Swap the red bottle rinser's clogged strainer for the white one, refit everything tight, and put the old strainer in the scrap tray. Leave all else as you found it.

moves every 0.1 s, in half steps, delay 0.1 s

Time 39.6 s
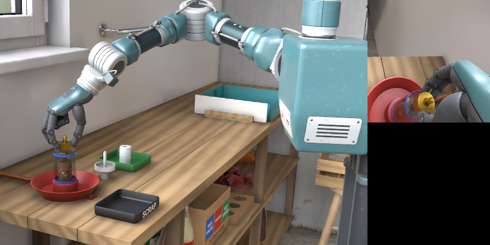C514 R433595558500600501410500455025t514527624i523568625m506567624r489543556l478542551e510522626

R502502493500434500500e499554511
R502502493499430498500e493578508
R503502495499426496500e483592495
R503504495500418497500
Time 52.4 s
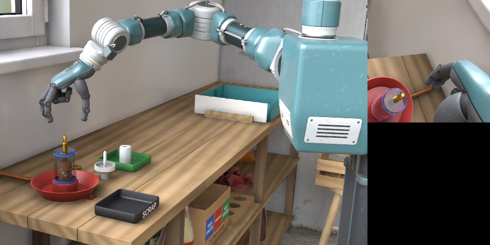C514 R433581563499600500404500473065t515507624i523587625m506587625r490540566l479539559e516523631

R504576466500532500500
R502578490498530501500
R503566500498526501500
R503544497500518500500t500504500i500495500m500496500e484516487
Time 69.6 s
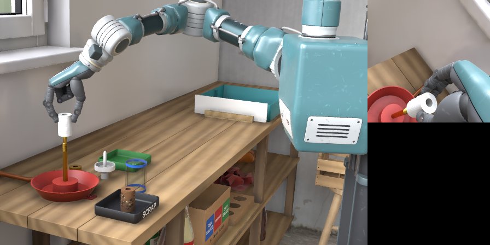C514 R433579558500600500400500502023t515527624i524565625m506566625r490543556l478542551e509520624

R503530497
R504538499
R504546499e496516501
R503558497e493520498
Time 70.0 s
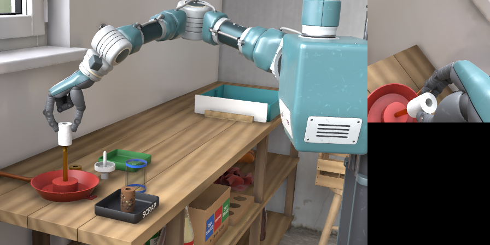C514 R433586558500600500400500502023t515527624i524565625m506566625r490543556l478542551e508523624

R503568497500498500500t502521494i498489497m500489496e490530498
R504574499e489534496
R505570496
R505558496t502520494
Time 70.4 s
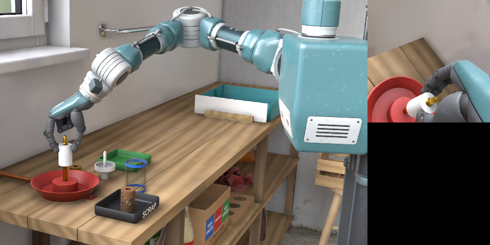C514 R433599558500600500400500501023t515527624i524566625m506566625r490543556l478542551e506528623

R503542497t502516495i499490497m500491496
R503522497500498500500t501507499i499496499m500496499
R503508497500496500500t500499500i500501500m500501500
R503504497500496500500t500499500
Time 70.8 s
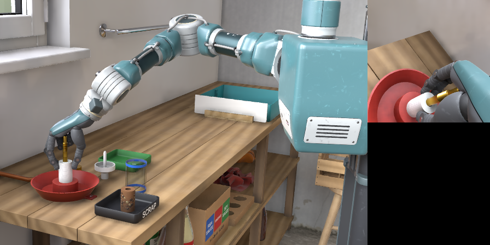C514 R433608558500600500400500501024t515527624i524566625m506566625r490543556l478542551e505532623

Rt500498500i500502500m500502500
Rt500498500i500502500m500502500
Rt500496500i500504500m500504500r500500501
R503498497t500491500i500510500m500510500r500499502l500500503
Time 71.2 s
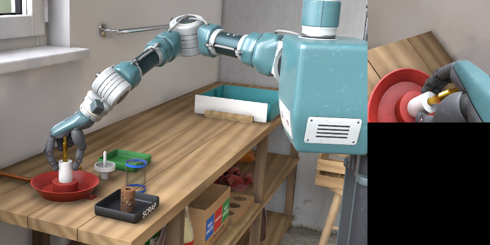C514 R433609558500600500400500499029t515525624i524568625m506569625r490543556l478542551e505533623

Rt500490500i500510500m500510500r500498506l501498505
Rt500493500m500507500r500499504l501497506
Rr500499506l500499503
Rt500501500i500499500m500499500r500499505l500500502
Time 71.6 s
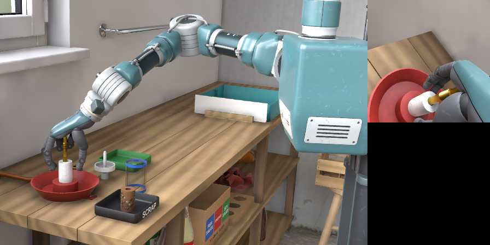C514 R434609558500600500400500499048t515515624i524579625m506579626r490541560l478540555e505533623

R502480499t500495500i500504500m500504500l500500502
R502452499t500492500i500508500m500507500r500500502
R503422497r500500501
R503402497m500504500l501500501e514452504
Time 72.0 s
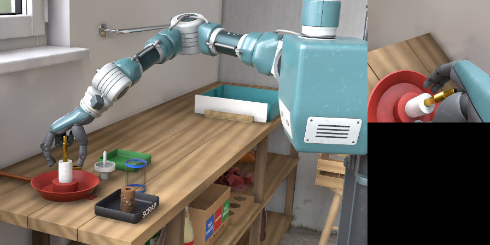C514 R434604558500600500400500499056t515511624i524583625m506583626r490540565l478540558e506531624

R513398500500502500500e519450508
R528404503e527456514
R557432508l500499501
R585466514
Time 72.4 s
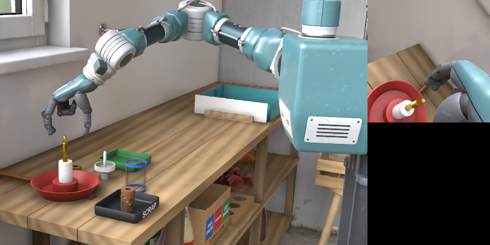C514 R436585558499600500400499500064t515507624i524587625m506586626r490540566l479540559e510521626

R605494518
R609506520499502498500e563510549
R606518517e561512544
R602532515
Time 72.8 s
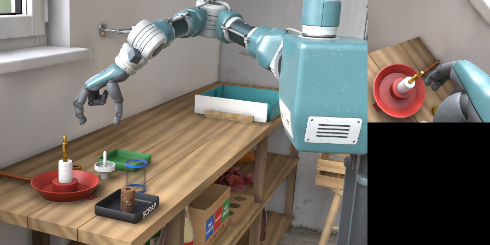C514 R456581563499600500400499500065t515507624i524587625m506586626r490540566l478539560e522521635

R585554514502500499500
R563576511
R538580506
R516566500
